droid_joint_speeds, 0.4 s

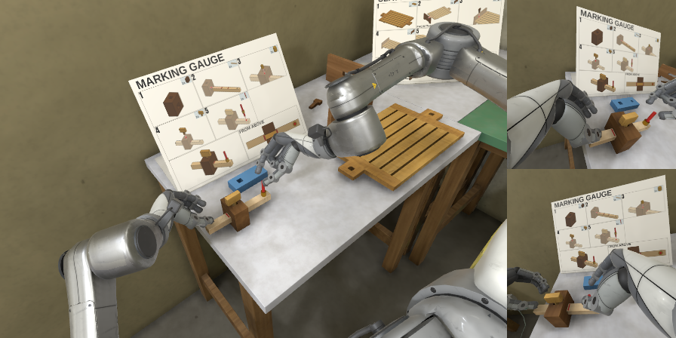R joints 88 36 -69 119 -138 72 -45, 532 133 91, 12 70 -71, 99 -17 0, 12, tips 15 30 134, 16 71 135, 7 47 79, -11 43 71. L joints 11 58 7 111 -94 65 -144, 540 287 57, 2 -71 -70, -100 -3 0, 30, tips 15 -27 134, 25 -73 135, 7 -74 136, -11 -74 131. Torso joints 532. Camera 75 395 584, 66 -34 -67, -52 -85 -8

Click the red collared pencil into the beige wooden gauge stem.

[-0.08, -0.04, -0.06, 0.03, -0.13, 0.02, 0.05, 0.97, 0.003, 0.022, 0.000, 0.003, -0.023, 0.002, 0.000, 0.000, 0.000, 0.000, 0.000, 0.000, 0.00, 0.00, 0.00, 0.00, 0.00, 0.00, 0.00, 0.71, 0.000, 0.000, 0.000, 0.000, 0.000, 0.000, 0.000, 0.000, 0.000, 0.000, 0.000, 0.000, 0.000]
